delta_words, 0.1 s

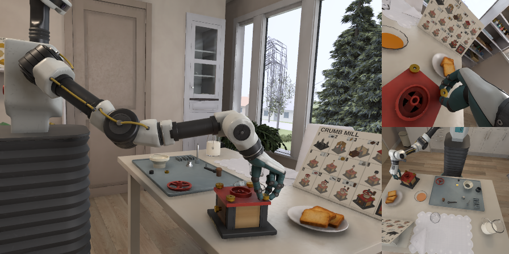R 221 281 737, 0 100 0, 95 0 31, 13, tips 12 32 124, 26 59 125, 5 61 125, -10 41 59, -22 41 54. Base. Camera 1143, 0 12 99, 100 -3 0

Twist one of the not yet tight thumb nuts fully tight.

R right 1 up 1 cw 17 close 13t509531486i495484494m500485492r500501499l500501499 B500500500
